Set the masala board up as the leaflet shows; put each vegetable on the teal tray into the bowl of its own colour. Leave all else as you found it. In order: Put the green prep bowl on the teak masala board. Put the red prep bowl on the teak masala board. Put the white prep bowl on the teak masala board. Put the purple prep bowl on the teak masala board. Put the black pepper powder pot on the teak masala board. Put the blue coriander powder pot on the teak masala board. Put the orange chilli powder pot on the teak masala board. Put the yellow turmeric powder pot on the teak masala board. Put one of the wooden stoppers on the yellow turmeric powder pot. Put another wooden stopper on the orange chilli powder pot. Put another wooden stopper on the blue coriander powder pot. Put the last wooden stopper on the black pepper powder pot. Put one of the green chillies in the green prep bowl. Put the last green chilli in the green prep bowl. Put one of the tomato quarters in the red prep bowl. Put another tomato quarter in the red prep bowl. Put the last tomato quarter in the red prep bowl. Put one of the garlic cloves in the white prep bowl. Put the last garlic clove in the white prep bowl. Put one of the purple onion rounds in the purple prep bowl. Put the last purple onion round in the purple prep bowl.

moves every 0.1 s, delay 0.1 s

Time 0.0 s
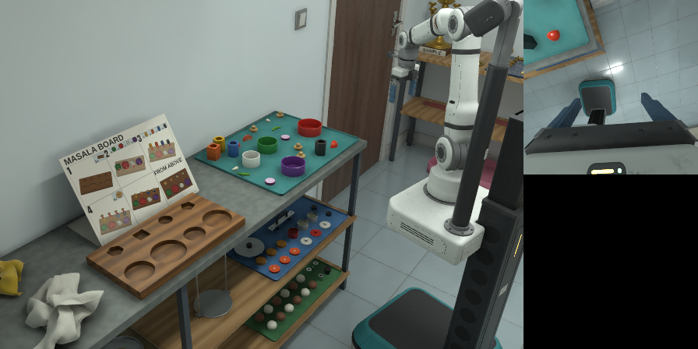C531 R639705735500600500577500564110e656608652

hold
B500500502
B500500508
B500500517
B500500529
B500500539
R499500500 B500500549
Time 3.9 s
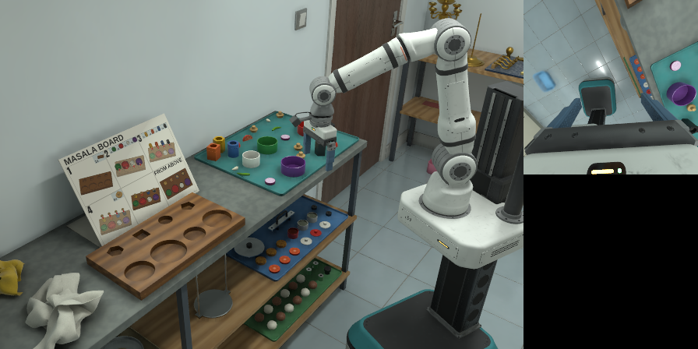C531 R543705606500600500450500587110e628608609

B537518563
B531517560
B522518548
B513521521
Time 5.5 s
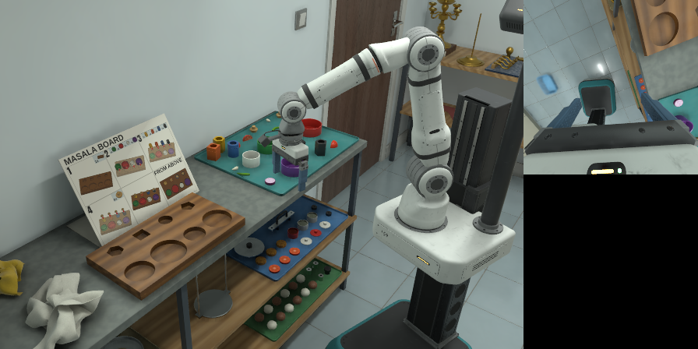C531 R519705582500600500444500583110e604608590

R500500501 B517514365
B519510361
B520507357
B521507351
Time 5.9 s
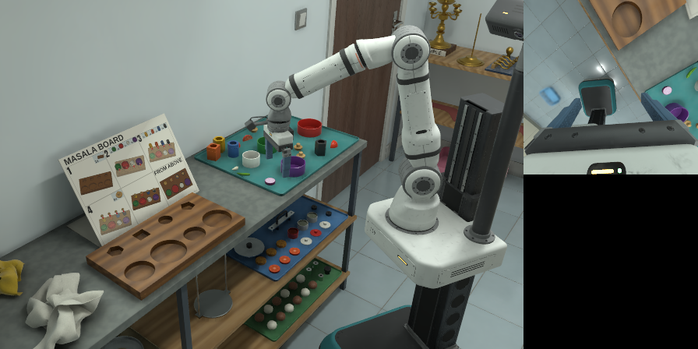C531 R512705603500600500464500593110e596608594

B521505349
R502499500 B524499354
R497502503 B525498356
B522500358
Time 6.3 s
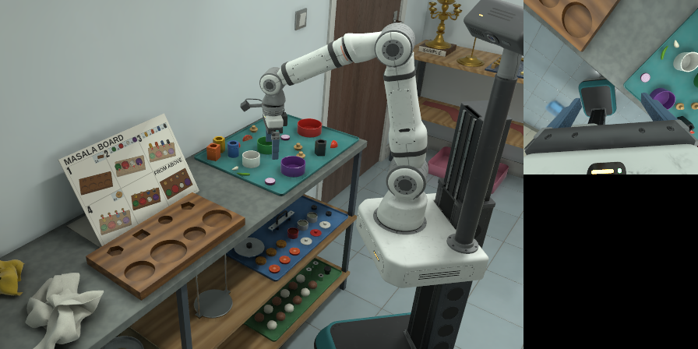C531 R508705632500600500489500599110e587608600

B525495366
B529489382
B526495393
B523495397
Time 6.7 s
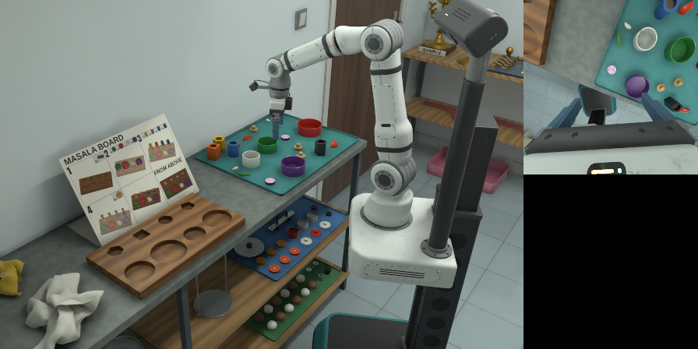C531 R515706665500600499519500598110e581608610

R502497496 B523489410
B519490420
B515492425
R502495493 B517486443
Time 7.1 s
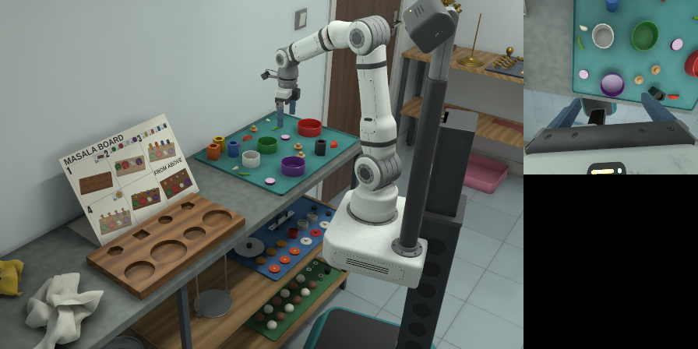C531 R526706689501600499544501590110e577608619

B515485455
B511488462
R501496493501499500500 B508486467
B506484475
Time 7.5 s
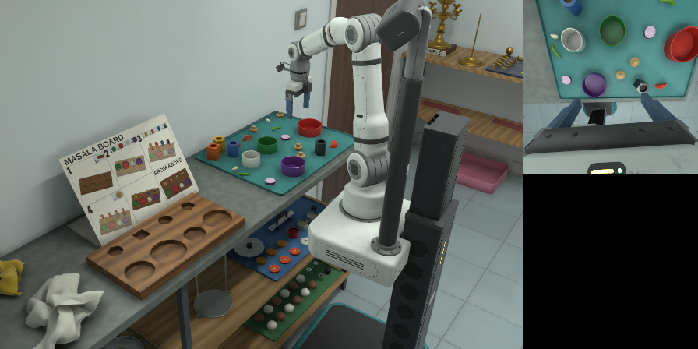C531 R536705702500600500558500581110e574608626

B504484476
B503484479
R500499499
hold
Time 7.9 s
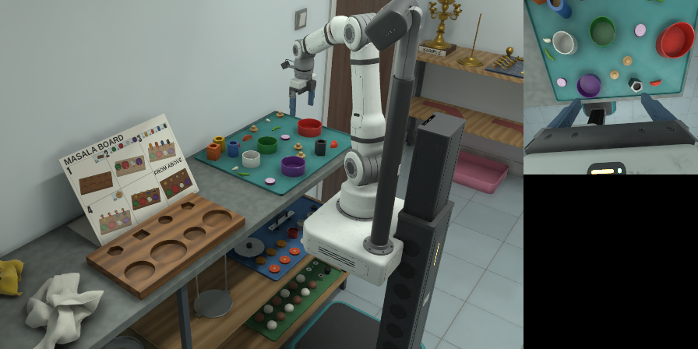C531 R539705706500600500562500579110e573608629

hold
hold
R500500500
hold
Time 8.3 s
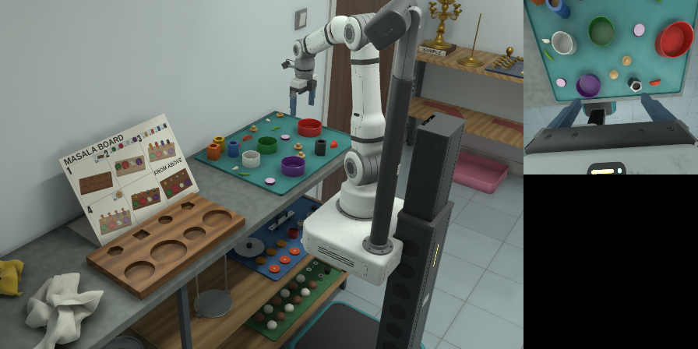C531 R539705707500600500562500579110e574608629

hold
hold
R493498507500500500460 B500500500
R486499515500500500460
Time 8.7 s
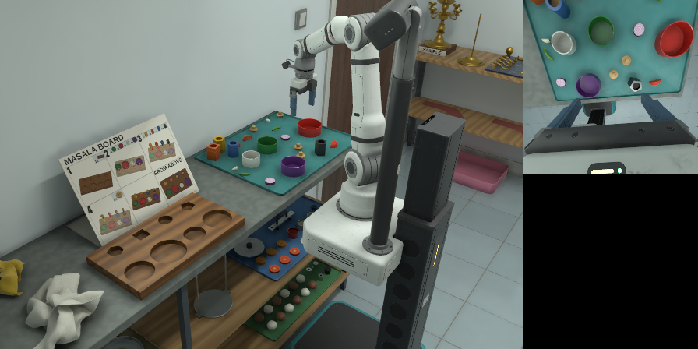C531 R540705706500600500562500578110e574608629

R477513525500500500460
R470530532500500500460
R466542536500500500460
R466547536500500500460
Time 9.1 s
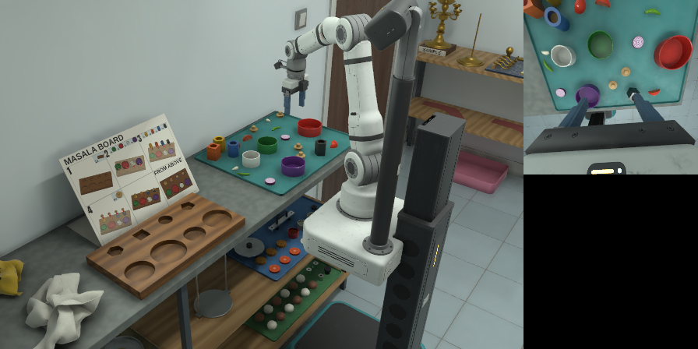C531 R531710716501600500562500578080e567612640

R468549533500499501460
R471548530501500501460
R479543523
R486536514
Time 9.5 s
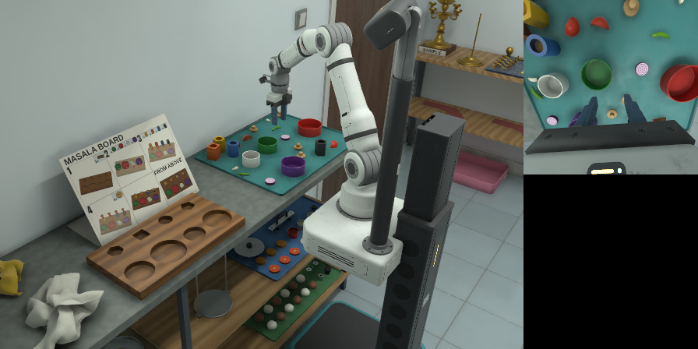C531 R517731730501600499562500579044e555624660

R494524507
R498513503
R500505501
hold
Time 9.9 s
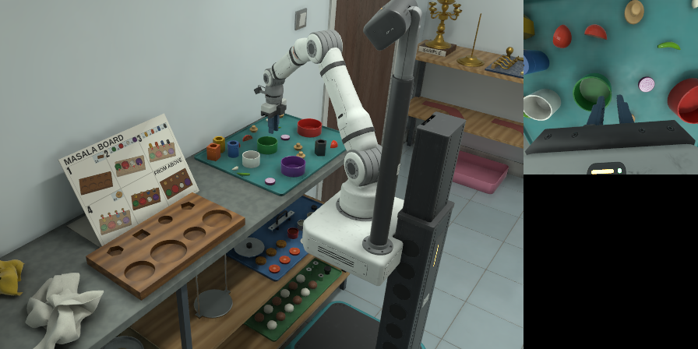C531 R514742734500600500562500578022e551631666

hold
hold
hold
R500508499499499500500
R500517499
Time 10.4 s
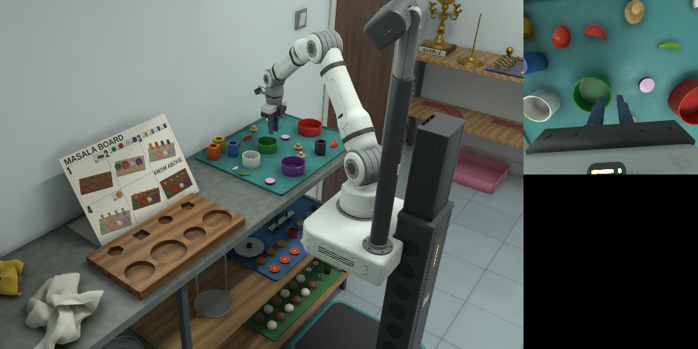C531 R514742734500600500562500578022e551631667

R500522500
R500520501
R500515500
R500511500
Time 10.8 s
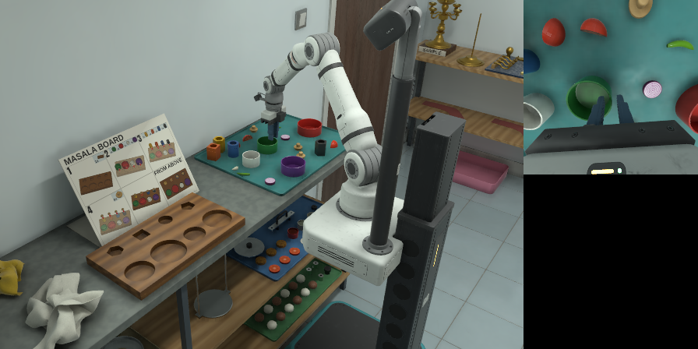C531 R514750734500600499561501579022e549635670

hold
hold
hold
R500500500500500500478
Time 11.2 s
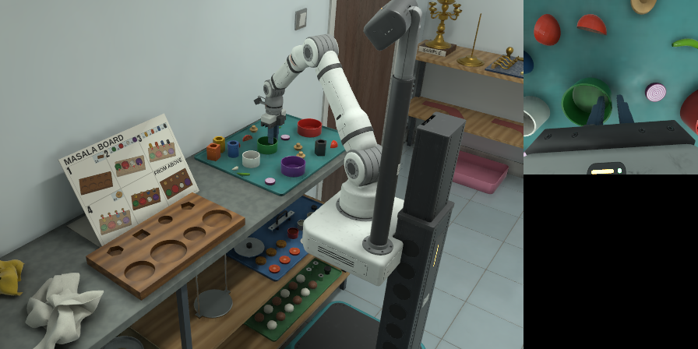C531 R514753734500600499561501579022e548636671

hold
hold
hold
hold
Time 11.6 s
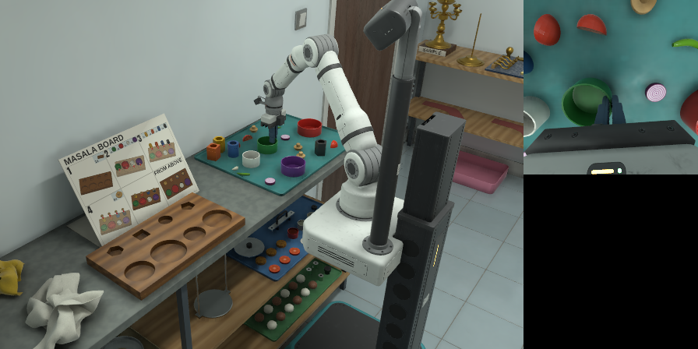C531 R514753734500600499561501579004e548636671

hold
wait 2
R500494500
R500487499
R499478496
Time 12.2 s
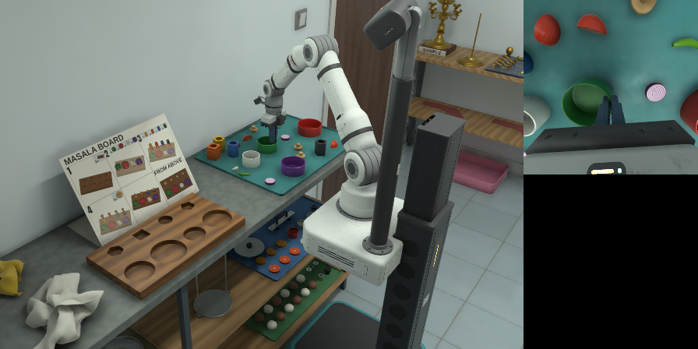C531 R514753734500600499561500579004e548635671

R496471491
R489466476
R481466460
R475473447
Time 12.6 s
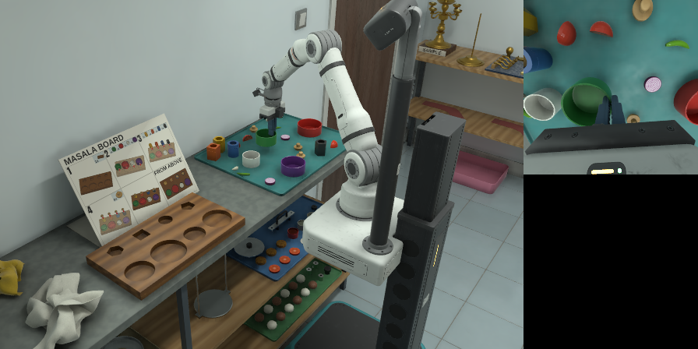C531 R511742729500600499561500579004e550629664

R472483441
R470491438
R469496437
R469499437
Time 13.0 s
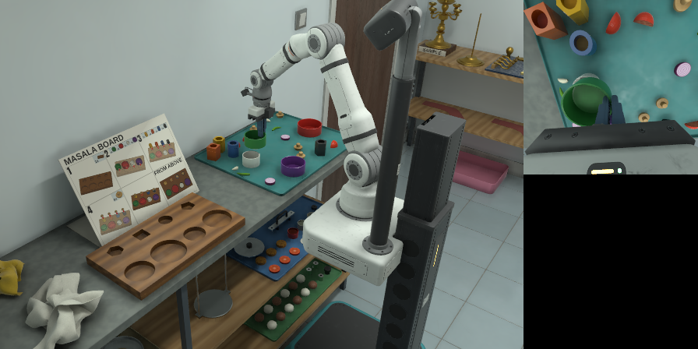C531 R500733706500600500561500579004e549620648

R470500437
R470500436
R469500436
R469500437
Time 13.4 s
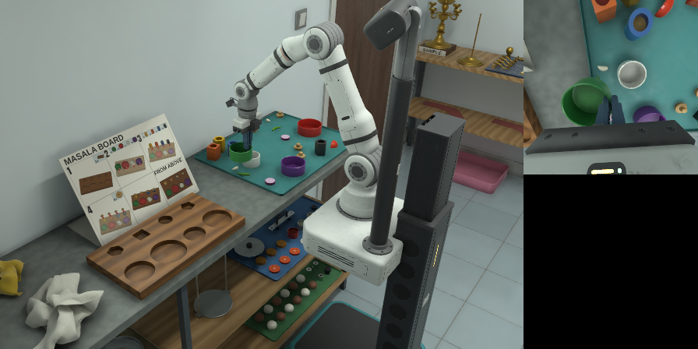C531 R487733679500600500561500579004e546617635

R469500437
R469500437
R469500436
R469500436
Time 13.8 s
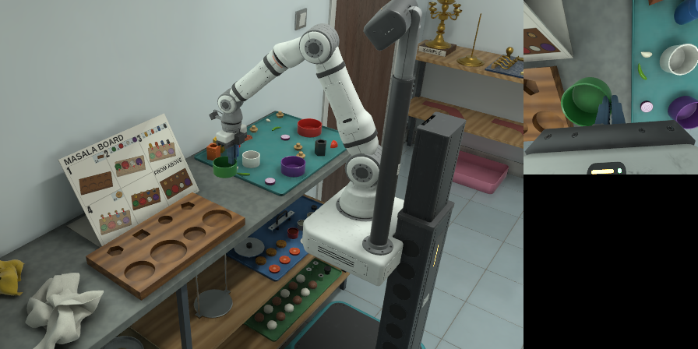C531 R474733652501600500561500579004e541616625

R469500436
R469500437
R469501437
R469501437
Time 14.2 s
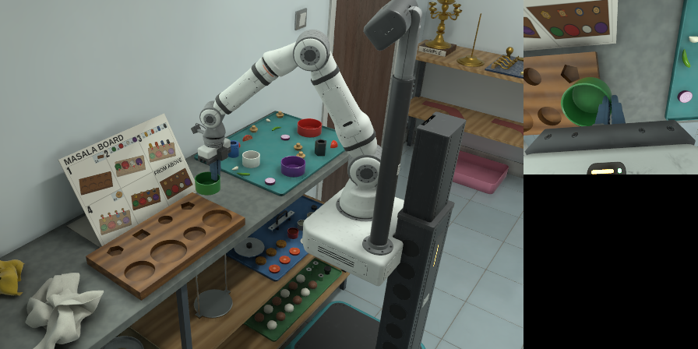C531 R461733625501600500561500579004e535618615

R469500436
R468500436
R469500436
R469501436
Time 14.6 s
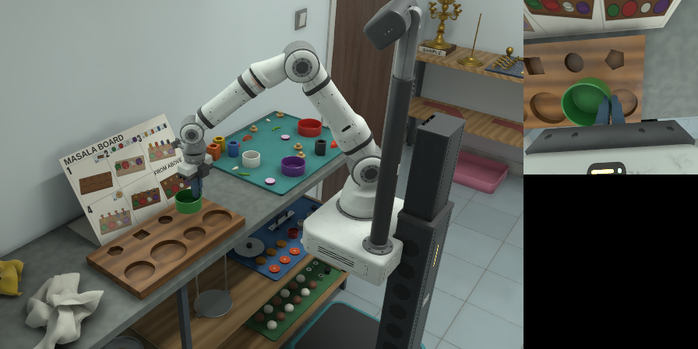C531 R448733599501600500561500579004e526623604

R469501437
R468501437
R469502437
R470506437
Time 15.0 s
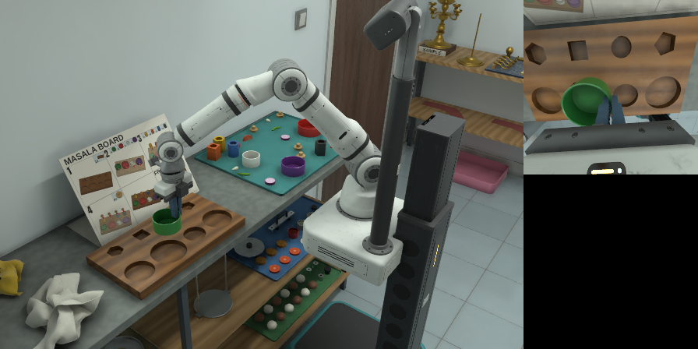C531 R435733572501600500561500579004e516632592

R471509440
R476513451
R482516465
R490515481
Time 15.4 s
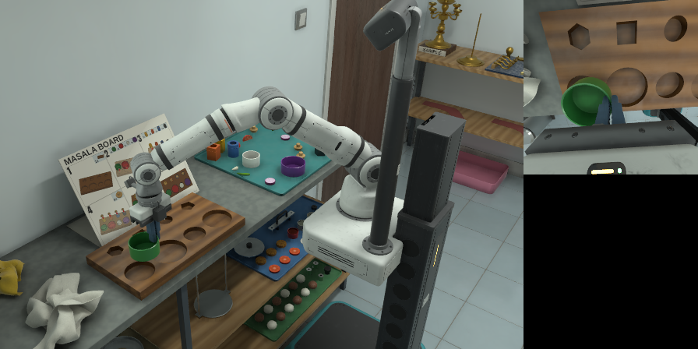C531 R424737548501600500561500579004e506648579

R496512493
hold
R500502501
hold
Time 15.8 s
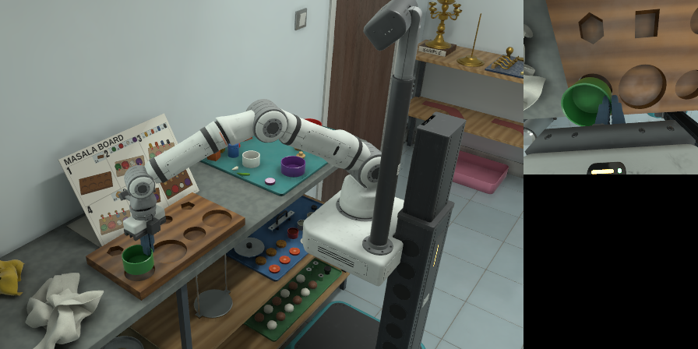C531 R421742543500600499561500579004e503653576

hold
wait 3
R500501500
R500503500
R500504500
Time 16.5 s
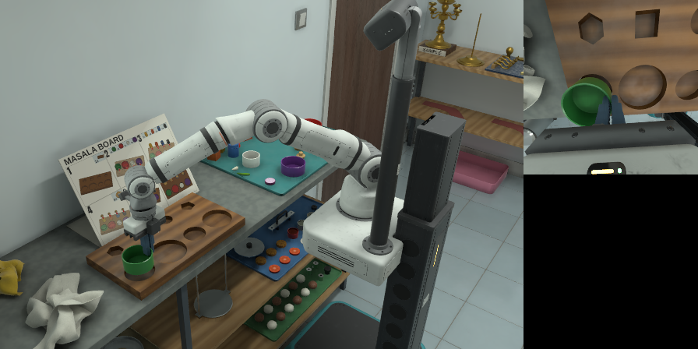C531 R421742543500600499561500579004e503654576

R500505500
R500505500
R500505500
R500505500
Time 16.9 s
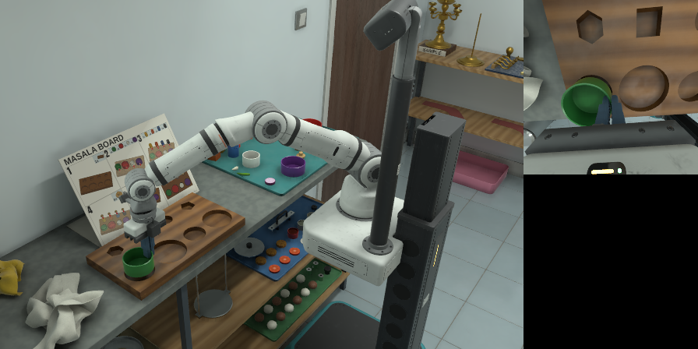C531 R421744543500600499561500579004e502655576

R500505500
R500504500
R500504501
R500505501
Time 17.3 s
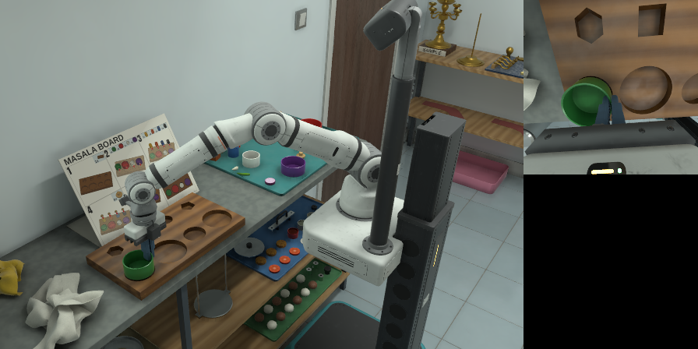C531 R421746543500600499561500579004e502655576

R500505500
R500505499
R501504500
R500504500
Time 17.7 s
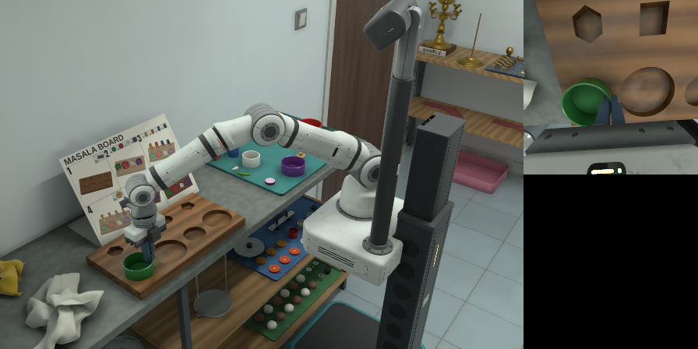C531 R421749543500600499561500579004e502656575

R500504500
R500504500
hold
hold
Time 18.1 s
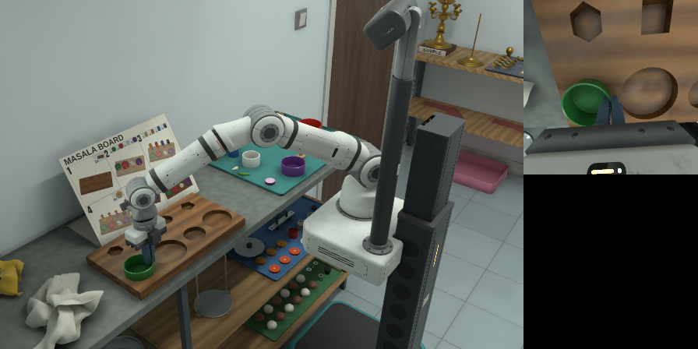C531 R421750543500600499561500579004e501657575

R500501500500500500514
hold
hold
hold
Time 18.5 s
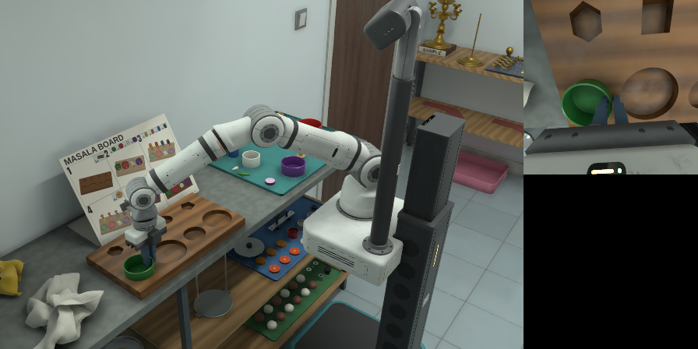C531 R421751543500600499561500579015e501657575

hold
hold
R500488500
R502476502500500500505
R508472512
